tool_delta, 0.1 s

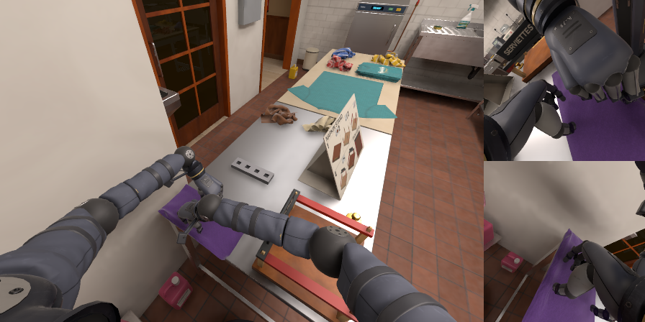R -180 667 336, 0 100 0, -84 0 54, 33, tips 15 14 125, 15 79 125, 6 44 74, -10 40 66, -22 39 59. L -119 667 426, 0 100 -1, -84 1 54, 33, tips 15 -14 124, 15 -80 125, 6 -44 74, -10 -41 66, -21 -39 60. Base. Head 14 45. Camera 695, 0 71 71, 100 0 0

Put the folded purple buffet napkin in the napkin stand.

R500500507500500500499t500500500i500500500m500499501r500500500l500500500 L500500507500500500499t500500500m500500499r500500500l501500499 B500500500
